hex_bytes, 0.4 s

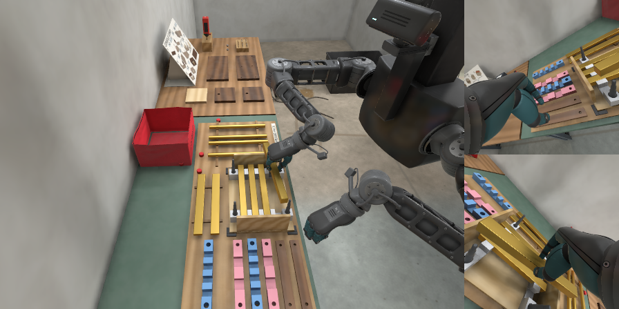R 143 747 682, -11 98 16, -99 -9 -13, 11, tips 15 29 124, 15 64 126, 7 45 63, -10 43 56. L 230 727 405, 0 100 -1, 96 0 29, 12, tips 15 -28 124, 15 -66 125, 6 -44 74, -10 -40 66. Base. Camera 1698, -1 70 71, 100 1 0

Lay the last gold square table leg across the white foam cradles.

8F67858F08397E891AFFF800800800800800800800800800800800800800800800800800800E03800800800800800800800800800800800800800800800
